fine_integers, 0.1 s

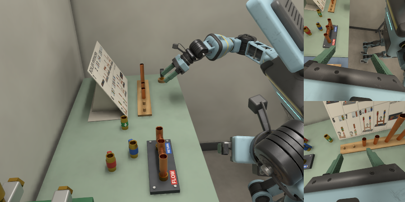R 572 -419 156, 78 10 -62, 12 -99 -1, 72. L 417 288 309, -8 -74 -66, -99 10 0, 110. Base. Camera 620 707 698, 2 -86 -52, -100 0 -3
57190,-41919,15565,-27727,-1533,-13332,7202,41738,28797,30932,16175,-17960,7284,11000,0,0,0

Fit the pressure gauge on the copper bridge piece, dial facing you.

57132,-47235,15129,-27746,-1436,-13368,7202,41749,28796,30926,16178,-17966,7276,11000,8,-15,0
